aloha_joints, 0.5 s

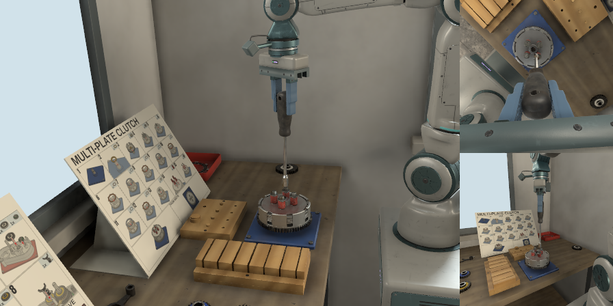R joints 27 -9 30 104 5 84 -51, 396 48 1121, -1 0 -100, 80 -60 -1, 32. Torso joints 413. Base. Camera 230 1056 1402, 27 -90 -35, -96 -26 -6
[0.468, -0.151, 0.527, 1.807, 0.079, 1.473, -0.887, 0.29, 0.413, 0.000, 0.000, 0.000]

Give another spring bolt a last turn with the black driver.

[0.384, -0.149, 0.450, 1.817, 0.065, 1.463, -1.529, 0.19, 0.413, 0.000, 0.000, 0.000]
